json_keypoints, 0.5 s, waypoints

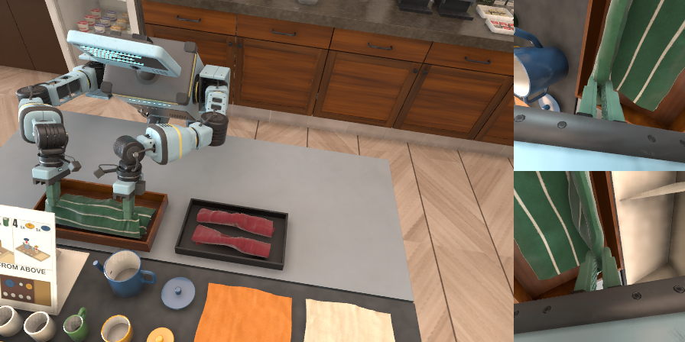R 752 -115 100, 46 0 -89, 89 0 46, 9. L 755 119 96, 45 0 -90, -90 0 -45, 8. Base. Camera 1353 513 1010, -69 -2 -73, -13 99 9
{"right": {"points": [697.1, -115.5, 206.9, 739.5, -115.2, 93.7, 765.3, -115.2, 107.0]}, "left": {"points": [701.9, 118.8, 203.2, 742.6, 119.4, 89.5, 768.0, 119.4, 102.1]}, "base": [0.0, 0.0, 0.000]}

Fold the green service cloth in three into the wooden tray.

{"right": {"points": [673.9, -115.9, 201.3, 717.8, -115.6, 89.0, 739.9, -115.5, 100.4]}, "left": {"points": [678.1, 118.9, 198.9, 719.4, 119.4, 85.5, 743.2, 119.4, 97.2]}, "base": [-0.1, -0.1, 0.000]}
